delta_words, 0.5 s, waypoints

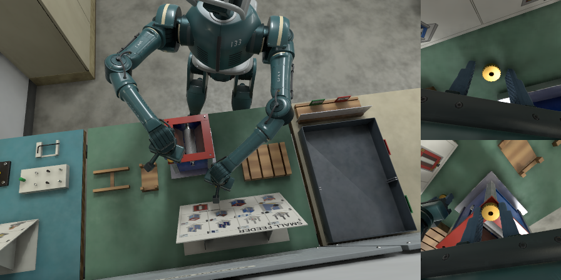R -145 996 307, 0 100 0, -93 0 38, 27. L 31 1193 251, -1 100 0, -92 -1 39, 52. Base. Camera 1209, 0 93 36, 100 0 0

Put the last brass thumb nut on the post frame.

R right 1 away 2 tipaway 0 close 27 L up 1 away 1 tipaway 0 close 51
